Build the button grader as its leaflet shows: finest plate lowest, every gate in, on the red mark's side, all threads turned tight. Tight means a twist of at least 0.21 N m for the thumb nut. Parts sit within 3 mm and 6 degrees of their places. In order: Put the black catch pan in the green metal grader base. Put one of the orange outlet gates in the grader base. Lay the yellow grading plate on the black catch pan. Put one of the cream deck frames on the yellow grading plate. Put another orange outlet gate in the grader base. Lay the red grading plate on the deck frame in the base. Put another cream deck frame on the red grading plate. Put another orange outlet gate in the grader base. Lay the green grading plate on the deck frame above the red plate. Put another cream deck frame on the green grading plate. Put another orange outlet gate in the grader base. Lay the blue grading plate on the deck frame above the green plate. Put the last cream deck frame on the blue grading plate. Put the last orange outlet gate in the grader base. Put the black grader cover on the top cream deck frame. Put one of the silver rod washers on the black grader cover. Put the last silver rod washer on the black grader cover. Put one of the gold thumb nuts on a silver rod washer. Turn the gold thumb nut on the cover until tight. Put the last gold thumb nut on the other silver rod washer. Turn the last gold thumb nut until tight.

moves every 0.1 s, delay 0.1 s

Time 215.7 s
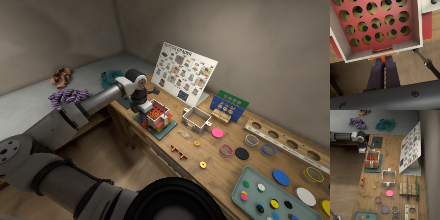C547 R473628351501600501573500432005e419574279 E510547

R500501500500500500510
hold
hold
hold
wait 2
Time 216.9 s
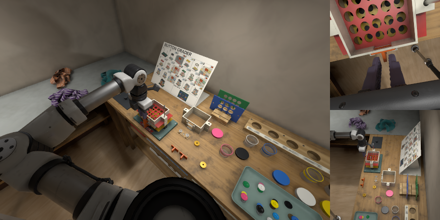C547 R476620352501600501570500428015e420570281 E510547

R543485520500518500500
R553495524500519500500
R558499526500519500500
R559500526500519500500
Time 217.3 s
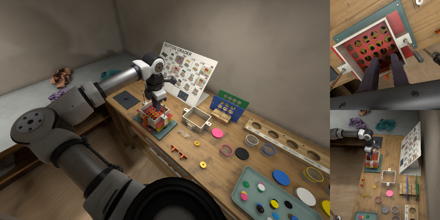C547 R493616359501600500551500414022e427567294 E510547

R559501526500519500500
R559501526501519500500
R559500525501519500500
R559499523501519500500
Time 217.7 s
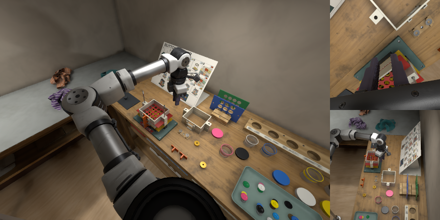C547 R521616372501600500522500402022e449566318 E510547

R559499519500519500500
R560499516500519499500
R561498511501519499500
R561497507501519500500
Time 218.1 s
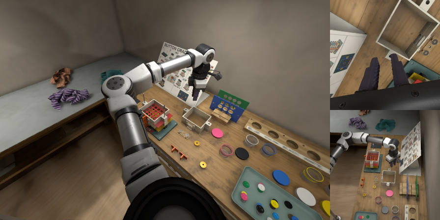C547 R546615378501600500495500400022e470566330 E510547

R562495502501519500500
R563495499500518499500
R563495497500519499500
R563496496501519500500
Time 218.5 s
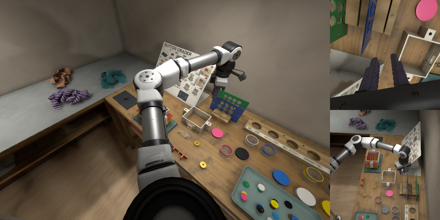C547 R572613378501600499468499405022e493565336 E510547

R564495496501519500500
R564495496500519500500
R564495496500519500500
R560497496501518499500
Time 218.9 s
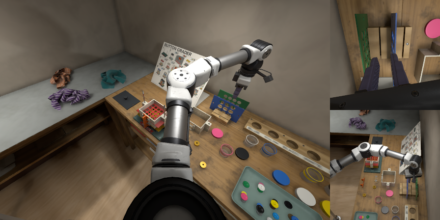C547 R596612377500600499446499416022e513565336 E510547

R543503497501513499500
R524510499501507500500
R510511501501503500500
R505507501
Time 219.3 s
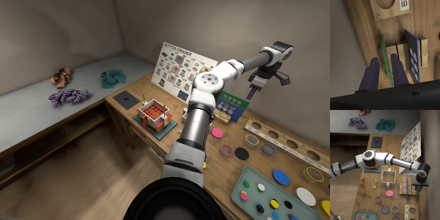C547 R612614376500600500432500426022e534566331 E510547

R503503500
hold
hold
hold
R500506500
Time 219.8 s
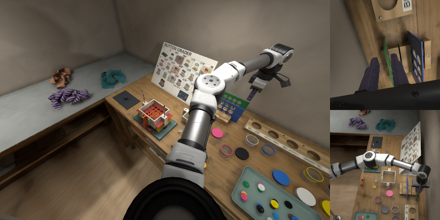C547 R613615376500600500432500426022e535567331 E510547

R500512500499501500500
R500518500
R500520500
R500520499
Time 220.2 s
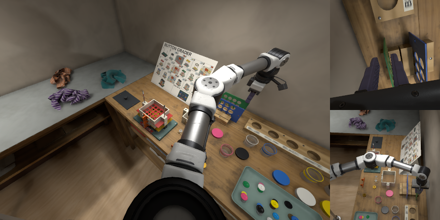C547 R613622376500600499432500427022e534570331 E510547

R500517499500500499500
R500510500
hold
hold
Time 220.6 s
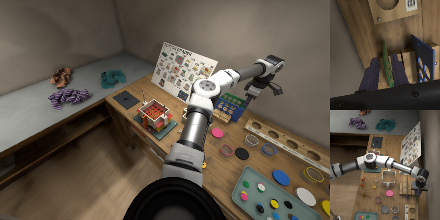C547 R613626376501600499432500427022e533572332 E510547

R501500500500500500478
R500500500
hold
hold
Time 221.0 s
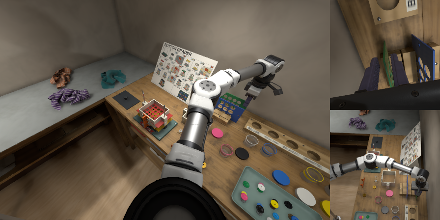C547 R613626376501600499432500427013e533572332 E510547

hold
hold
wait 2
R503495497
R507488494
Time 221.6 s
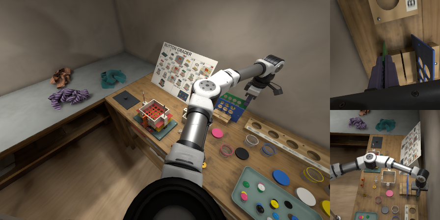C547 R613626375501600499432500427003e534572332 E510547

R511477490
R513466488
R509452492
R502441497501499500500
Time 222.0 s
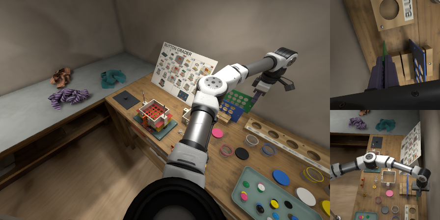C547 R617615372501600499432500427003e537568330 E510547

R492442499502495498500
R483452498503489496500
R471470500505481492500e447488514
R461484499506475489500e428496517
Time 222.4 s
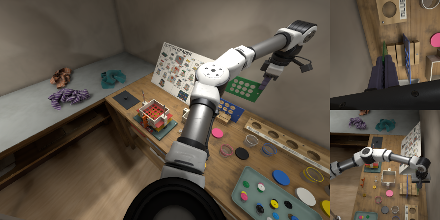C547 R611592371507600505444508418003e528555331 E510547

R451493498507469485500
R444496497507464482500
R439498496505462479500
R437499496503462477500e406513487
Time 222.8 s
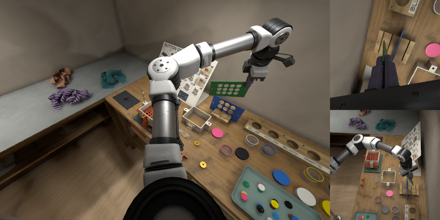C547 R589589370525594523494525403003e490555333 E510547

R437499496502463474500e410522479
R438498496500464472500
R438498496498466471500
R438497496497467469500
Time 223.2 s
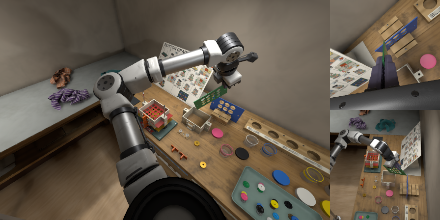C547 R562588368543580541551516416003e454566321 E510547

R437497496495469468500
R437497496494471466500
R437496496493474464500
R438496495491476463500
